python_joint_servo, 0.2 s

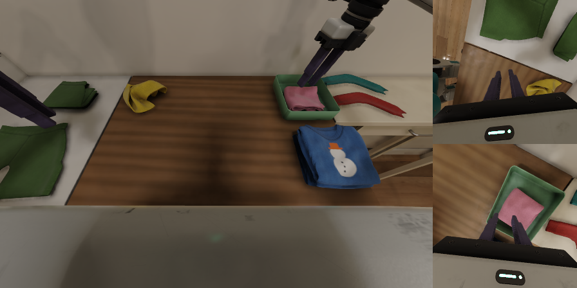R joints 98 41 -89 61 100 -95 3, 580 -311 114, 0 14 -99, 31 -94 -14, 38. L joints 91 79 -63 114 100 -113 -23, 363 391 174, 4 0 -100, 87 50 3, 22. Torso joints 269. Base. Head 0 58. Camera 139 0 423, 53 0 -85, 0 -100 0
right.servo_j([1.706, 0.723, -1.550, 1.070, 1.742, -1.661, 0.051])
right.gripper.move(0.038)
left.servo_j([1.585, 1.373, -1.107, 1.990, 1.753, -1.977, -0.398])
left.gripper.move(0.022)
torso.move(0.269)
base.move(0.000, 0.000, 0.000)
head.move(0.002, 1.018)

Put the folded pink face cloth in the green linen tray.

right.servo_j([1.684, 0.692, -1.542, 0.997, 1.750, -1.648, 0.137])
right.gripper.move(0.040)
left.servo_j([1.585, 1.373, -1.107, 1.989, 1.753, -1.976, -0.399])
